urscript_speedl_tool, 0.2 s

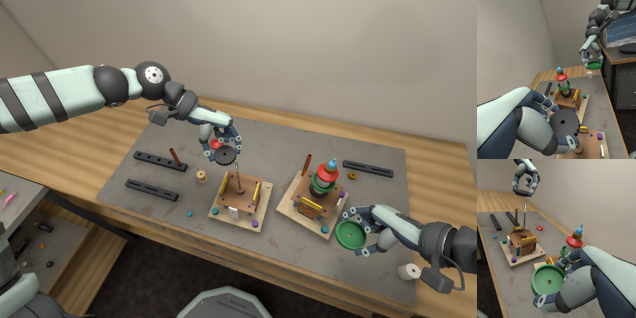R 192 460 118, -53 84 -9, -17 0 99, 33, tips 13 8 105, 13 72 106, 5 37 54, -8 35 48. L -57 398 282, 16 86 -49, -96 2 -27, 30, tips 13 -9 104, 12 -66 105, 6 -37 55, -8 -36 48. Base. Camera 675, -6 83 55, 100 7 0

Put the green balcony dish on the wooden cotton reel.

speedl(in_tool([0.157, 0.063, 0.062, 0.22, -0.02, -0.31]), a=5) # right
rq_move(197) # right
set_thumb([0.000, 0.000, 0.000]) # right
set_index([0.000, 0.000, 0.000]) # right
set_middle([0.000, 0.000, 0.000]) # right
set_ring([0.000, 0.000, 0.000]) # right
speedl(in_tool([0.024, -0.049, 0.026, 0.00, 0.00, 0.00]), a=5) # left
rq_move(207) # left
set_thumb([0.000, 0.000, 0.000]) # left
set_index([0.000, 0.000, 0.000]) # left
set_middle([0.000, 0.000, 0.000]) # left
set_ring([0.000, 0.000, 0.000]) # left
set_base([0.000, 0.000, 0.00])
